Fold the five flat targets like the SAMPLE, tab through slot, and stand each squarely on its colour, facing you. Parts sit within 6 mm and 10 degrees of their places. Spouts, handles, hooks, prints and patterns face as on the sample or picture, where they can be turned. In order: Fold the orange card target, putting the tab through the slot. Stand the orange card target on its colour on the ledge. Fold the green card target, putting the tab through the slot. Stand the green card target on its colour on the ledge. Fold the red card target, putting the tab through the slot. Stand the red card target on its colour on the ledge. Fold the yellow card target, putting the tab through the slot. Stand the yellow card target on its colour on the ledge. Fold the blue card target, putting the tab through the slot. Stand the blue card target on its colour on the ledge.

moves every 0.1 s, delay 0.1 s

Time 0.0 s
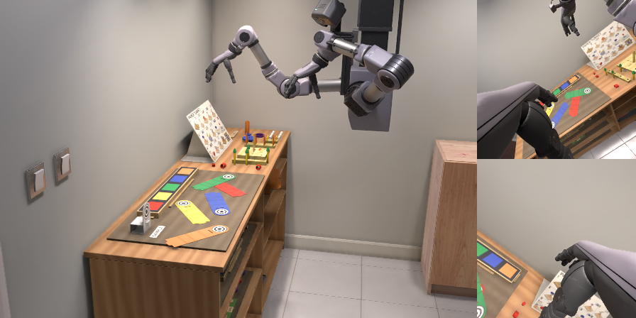C518 R479611866500600501402500521096t515488623i526605624m505606625r484606622l460602603e555622882 L560611783500600500598500479096t515512623i526395624m505394625r484394622l460398603e627576710

hold
R500498500 L500498500
R500494500e500494500 L500494500e500494500
R500489500e500489500 L500489500e499488499
R500484500e500484500 L500484500e499483499
R500479500e500479500 L500479500e501479501
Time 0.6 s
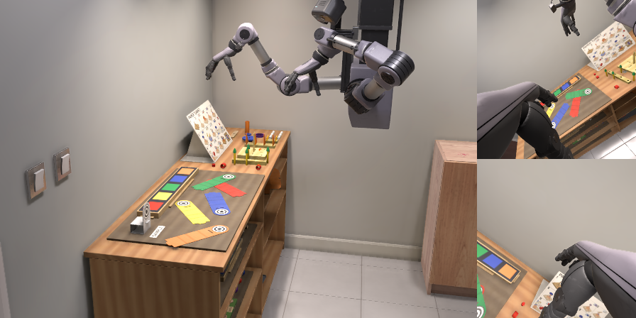C518 R479607866500600501402500521096t515488623i526605624m505606625r484606622l460602603e555619882 L560607783500600500598500479096t515512623i526395624m505394625r484394622l460398603e627574710

R500474500e500473501 L500473500e505474503
R500475500e500475501 L500475500e504475503
R500478500e500478500 L500479500e501479501
R500479500e500479500 L500480500e500480500
R500481500e500481500 L500481500e499481499
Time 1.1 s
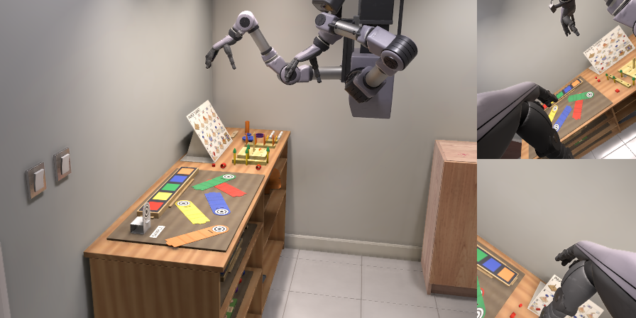C518 R479594865500600501402500521096t515488623i526605624m505606625r484606622l460602603e555606883 L560594783500600500598500479096t515512623i526395624m505394625r484394622l460398603e629561711

R500481500e500481500 L500481500e499481500
R500481500e500481500 L500481500e499481500
R500480500e500480500 L500480500e500480500
R500481500e500481500 L500480500e500480500
R500479500e500479500 L500479500e500479500
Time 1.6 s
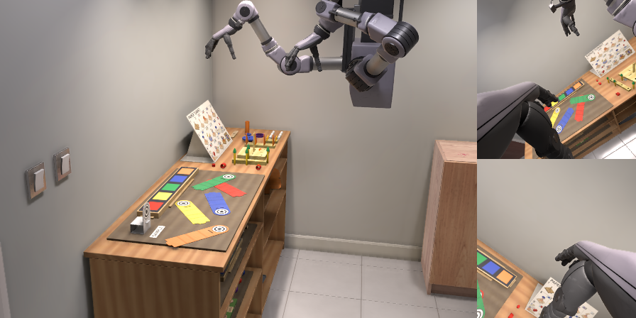C518 R479583866500600501402500521096t515488623i526605624m505606625r484606622l460602603e555595883 L560583783500600500598500479096t515512623i526395624m505394625r484394622l460398603e629550711

R500480500e500480500 L500481500e499480500
R500480500e500480500 L500480500e500480500
R500479500e500479500 L500479500e500479500
R500480500e500480500 L500480500e499480500
R500481500e500481500 L500481500e499481499
